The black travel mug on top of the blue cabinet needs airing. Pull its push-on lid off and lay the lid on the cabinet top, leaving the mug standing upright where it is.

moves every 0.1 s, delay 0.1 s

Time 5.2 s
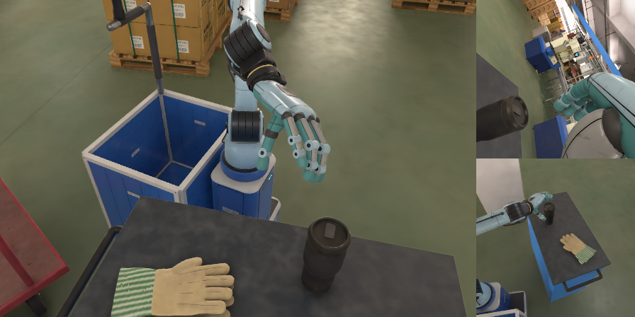C543 R526622375488579440575467443105t518494648i525617649m505618649r485618645l467618625e508596533

R535518481502486518500
R528514485501488515500
R522511489501491511500
R514507493501494507500
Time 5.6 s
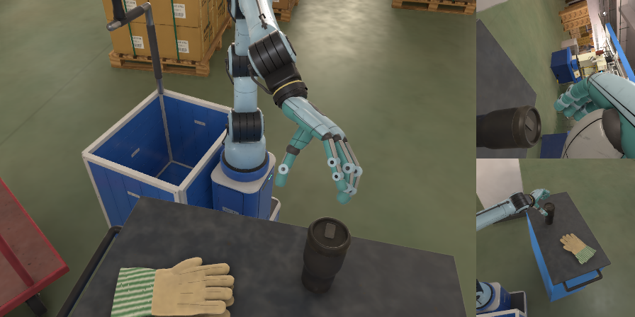C543 R537627369482577439588486455105t518494648i525617649m505618649r485618645l467618625e509595522

R508504496
hold
hold
hold
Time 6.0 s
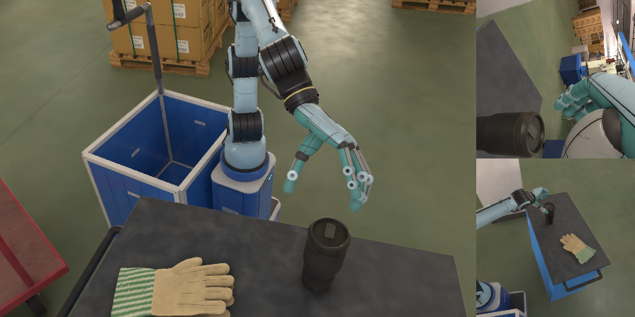C543 R540629367480577439591492459105t518494648i525617649m505618649r485618645l467618625e509595519

R500501498
R502503492502500499500t500504500i500496500m500496500r500496500l500497501
R505508484505499498500t500504501i500498500m500499500r500495500l500496502
R508517477509499496500t500513502i500494501m500496500
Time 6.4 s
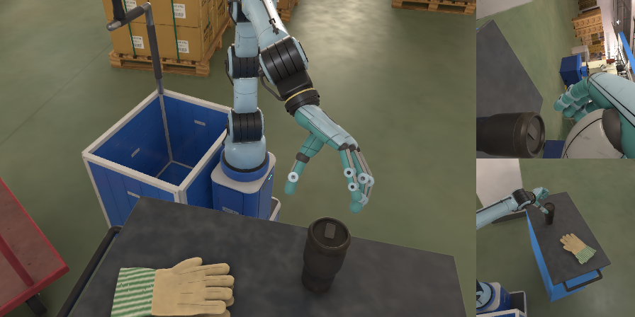C543 R541630366480577440591492459101t518496648i525615649m505616649r485616645l467616626e510595518

R510526472512499495500t500501500i500499500m500498500r500499500l500501499
R509532475513499494500t500504500i500497500l501500500
R506533481512499495500t500510500i500494500m500496500r500496500l501497501
R503530488509499495500t500498499i500499500m500497500r500497500l500497501
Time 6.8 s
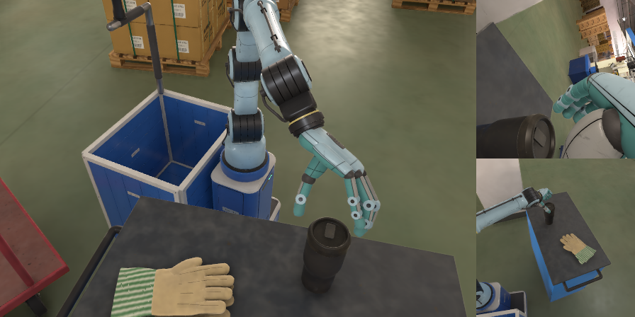C543 R544637359485585449591492459093t518502649i525611650m505613649r485613645l467613627e511597506

R501528493507499496500t500498499i500498500m500495500r500495500
R500523496505499497500t500498499i500498500m500495500r500495500l500498501
R500518498m500495500r500495500l500495502
R500510499502500499500t500504500i500497500m500495500r500495500l500492502
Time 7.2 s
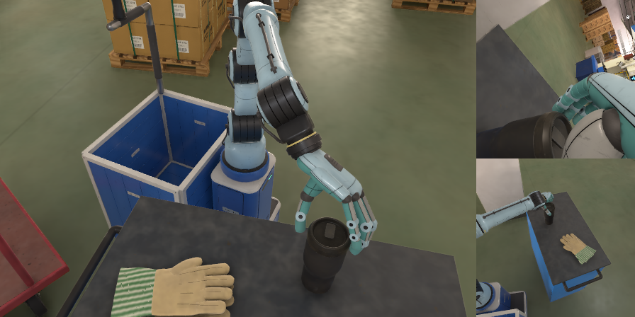C543 R544647357489589456591491460084t518505648i525607650m505607649r485606645l467609629e511599499

R500505500t500504500i500497500m500495500r500495500l500493501
Rt500504500m500499500r500495500l500495500
Rt500504500i500497500m500501500r500495500l500496500
Rt500504500i500497500m500501500r500495500l500495500
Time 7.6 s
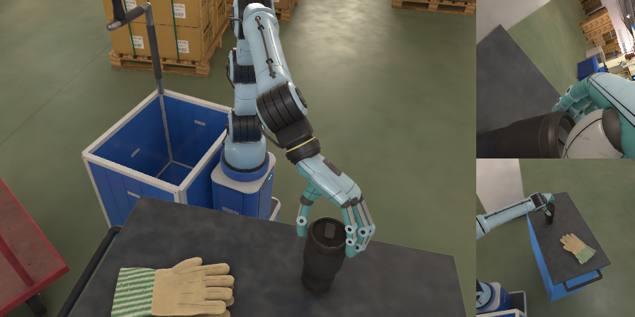C543 R544648357490589456591491460079t518508648i525604650m505605649r485601645l467601630e511599498

Rt500504500r500499500l500496500
R501502501497500502500t500504500i500497500r500501500l500496500
R501504501494500503500t499500500i500501500r499500500l500499500
R501505502489501505500t500511500i500495500m500497500r500498500l500506500
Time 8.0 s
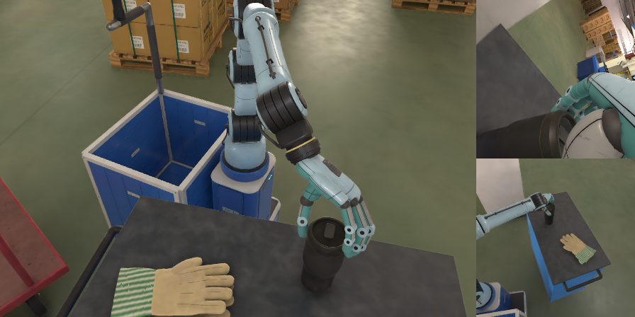C543 R544648356489589456591491460075t518511648i525602650m505606649r485600645l467596630e511599499

R501506503486501506500t502523498i500490500m500493500r500497500
R501505503484502507500t503531495i500485499m500491499r501496500
R501505503483502508500t502529496r501495500
R502504503482502508500t503529495i499483499m500489499l500498500
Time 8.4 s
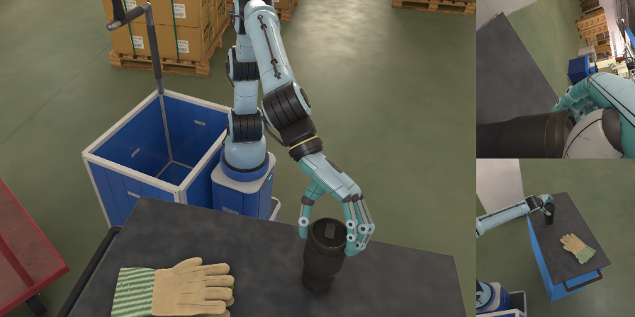C543 R544649357483581444591491460072t517514648i525602649m505605649r484601645l467602630e511598505

R501503502483502507500t502522497i499487499m500492499r501497500
R501502502487501505500t500507500i500496500m500498500r500499500l500499500
R501501501t499500500i500501500m500501500r500501500l500502500
R500500500496500502500t499500500m500502500l500503500
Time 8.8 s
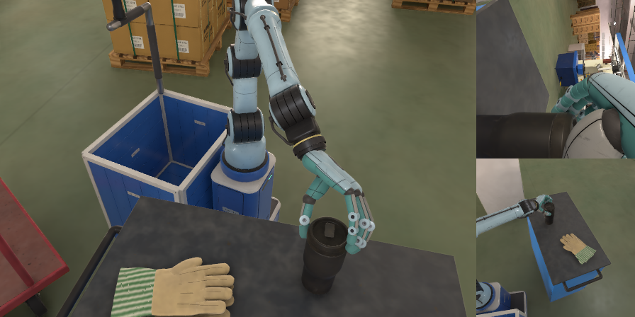C543 R544649357477570432591491460073t518513648i525602649m505605649r484601645l467601630e511599512

Rt499500500i500501500r500501500
R500499500i500501500m500501500r500501500l500502500
Rt500498500i500503500m500503500r500503500l501500501
Rt500492500i500507500m500507500r501507499l500507498
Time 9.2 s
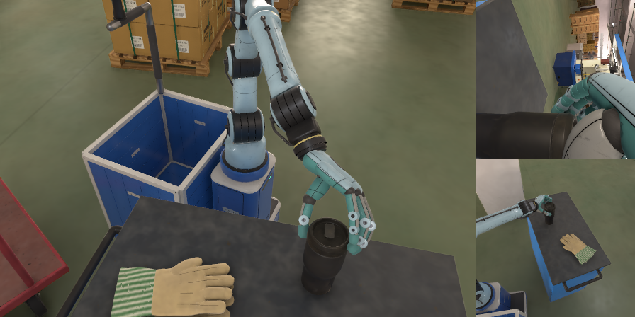C543 R544649357476568431591492460076t517511648i525604649m505607649r484603645l467604630e511599513

Rt501491500i500506500m500506500
Ri500503500m500502500r501504500
Rt501497500i500499500m500499500
R500499500m500497500
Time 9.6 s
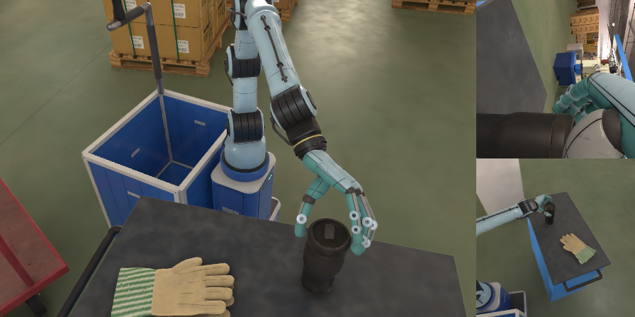C543 R545649357476568431591492460090t518502648i525609649m505612649r485610645l467611628e511599513

R499493498501500502500m500497500r500499500
R498487495501500503500m500497500
R498485495501500503500t500501500
R498488495501500502500i500499500l500493502
Rt500504500i500495500m500496500r500496500l500491502
